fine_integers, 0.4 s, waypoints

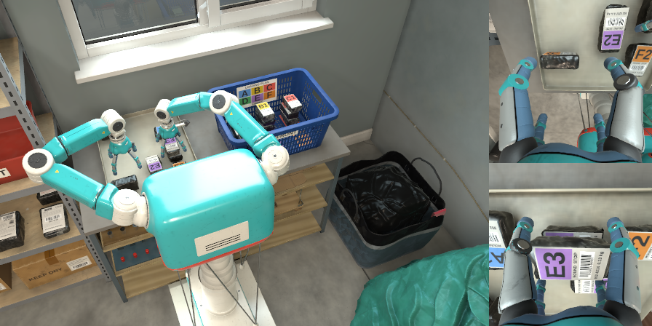R 524 25 71, 1 0 -100, -69 72 -1, 126, tips 0 -73 123, 73 0 123, 0 73 123, -73 0 123. L 376 238 201, 0 1 -100, 70 -71 -1, 122, tips 0 68 123, 68 0 123, 0 -68 123, -68 0 123. Base. Camera -848 212 1447, 62 -25 -75, -37 -93 0
52352,2523,7125,-11702,29104,-98,12610,0,-7300,12338,7260,0,12329,0,7268,12292,-7254,0,12304,37598,23768,20087,-28991,-11902,-63,12249,0,6788,12290,6811,0,12341,0,-6801,12344,-6751,0,12333,0,0,0

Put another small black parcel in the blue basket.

52382,2606,7034,-11702,29096,-102,10890,0,-6100,12338,6060,0,12329,0,5968,12292,-6010,0,12312,37604,23771,20085,-28990,-11904,-64,12274,0,6790,12286,6802,0,12349,0,-6828,12340,-6816,0,12340,-1,3,0
